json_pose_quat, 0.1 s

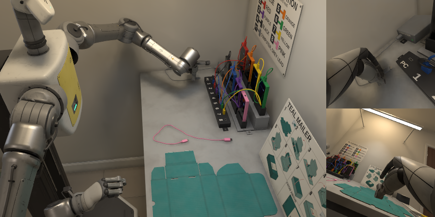R 275 -237 100, 84 31 -44, 47 -2 88, 9, tips 17 33 122, 18 68 124, 7 47 81, -11 44 71. L 639 490 25, 4 0 -100, -12 -99 0, 0, tips 19 -44 123, 20 -57 124, 7 -48 68, -11 -46 61. Base. Camera 398 -912 1025, 3 76 -65, 100 -8 -4
{"right": {"position": [0.275, -0.237, 0.100], "rotation": [0.263, 0.546, 0.649, 0.460], "gripper": 0.009, "thumb": [0.017, 0.033, 0.122], "index": [0.018, 0.068, 0.124], "middle": [0.007, 0.047, 0.081], "ring": [-0.011, 0.044, 0.071]}, "left": {"position": [0.639, 0.490, 0.025], "rotation": [0.000, 0.998, -0.059, 0.021], "gripper": 0.000, "thumb": [0.019, -0.044, 0.123], "index": [0.020, -0.057, 0.124], "middle": [0.007, -0.048, 0.068], "ring": [-0.011, -0.046, 0.061]}, "base": [0.000, 0.000, 0.000]}

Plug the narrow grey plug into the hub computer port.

{"right": {"rotation": [0.262, 0.546, 0.649, 0.460]}, "left": {"position": [0.619, 0.463, 0.020], "rotation": [0.002, 0.993, -0.114, 0.011], "thumb": [0.022, -0.072, 0.107], "index": [0.025, -0.032, 0.106], "ring": [-0.011, -0.046, 0.060]}}
